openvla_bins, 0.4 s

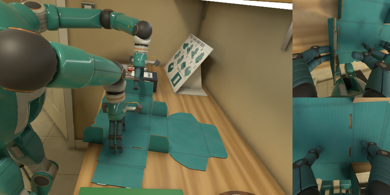R -91 138 686, 3 89 45, -6 45 -89, 100, tips 0 -58 145, 12 57 147, -12 61 145. L -40 -37 826, -12 96 24, -4 23 -97, 47, tips 0 32 129, 12 -31 131, -12 -31 131. Base. Camera 466, 11 -88 -46

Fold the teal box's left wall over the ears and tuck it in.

128 127 127 128 128 128 197 128 127 128 128 128 128 128 128 128 113 92 145 130 130 124 94 128 128 128 128 129 127 128 128 128 128 128 128
